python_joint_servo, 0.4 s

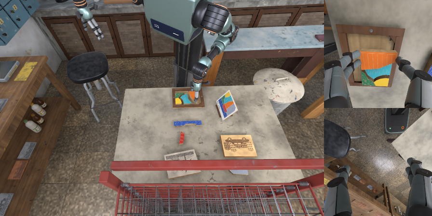R joints 2 125 127 -60 72 121, 366 -364 426, 0 0 -100, 0 100 0, 126, tips 0 -75 146, 12 74 147, -12 74 147. L joints -58 -2 140 -1 -82 -141, 124 235 60, 0 0 -100, 76 65 0, 79, tips 0 49 146, 12 -47 147, -12 -47 147. Torso joints 932. Base. Camera 785 555 968, -40 -39 -83, -65 76 -5
right.servo_j([0.037, 2.177, 2.218, -1.044, 1.251, 2.120])
right.gripper.move(0.126)
right.move_thumb(0.000, -0.075, 0.146)
right.move_index(0.012, 0.074, 0.147)
right.move_middle(-0.012, 0.074, 0.147)
left.servo_j([-1.010, -0.028, 2.451, -0.012, -1.436, -2.458])
left.gripper.move(0.079)
left.move_thumb(0.000, 0.049, 0.146)
left.move_index(0.012, -0.047, 0.147)
left.move_middle(-0.012, -0.047, 0.147)
torso.move(0.932)
base.move(0.000, 0.000, 0.000)

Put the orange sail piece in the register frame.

right.servo_j([0.038, 2.174, 2.219, -1.046, 1.253, 2.121])
left.servo_j([-1.007, -0.037, 2.446, -0.018, -1.435, -2.463])
left.gripper.move(0.064)
left.move_thumb(0.000, 0.041, 0.146)
left.move_index(0.012, -0.040, 0.146)
left.move_middle(-0.012, -0.040, 0.146)
base.move(0.000, -0.001, 0.000)
